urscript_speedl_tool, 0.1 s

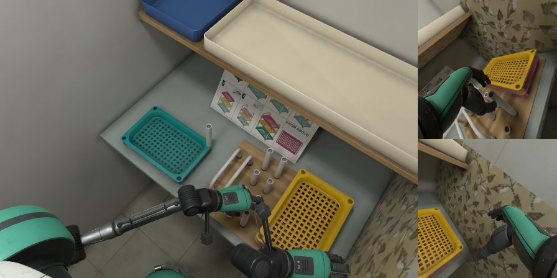R 241 772 116, 34 94 9, 94 -33 -11, 96, tips 15 -12 123, 21 106 124, 4 106 125, -13 107 122, -28 104 102. L 113 934 288, 34 94 7, -92 35 -18, 46, tips 16 -16 124, 24 -77 126, 6 -77 125, -10 -40 66, -21 -39 59. Camera 1094, 0 87 50, 100 0 0

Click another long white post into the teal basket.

speedl(in_tool([0.000, 0.000, 0.000, 0.00, 0.00, 0.00]), a=5) # right
rq_move(0) # right
set_thumb([0.000, 0.000, 0.000]) # right
set_index([0.000, 0.000, 0.000]) # right
set_middle([0.000, 0.000, 0.000]) # right
set_ring([0.000, 0.000, 0.000]) # right
set_little([0.000, 0.000, 0.000]) # right
speedl(in_tool([-0.006, 0.026, 0.059, 0.00, 0.00, 0.00]), a=5) # left
rq_move(157) # left
set_thumb([0.000, 0.000, 0.000]) # left
set_index([0.000, 0.011, 0.000]) # left
set_middle([0.000, 0.009, 0.000]) # left
set_ring([0.000, 0.000, 0.000]) # left
set_little([0.000, 0.000, 0.000]) # left
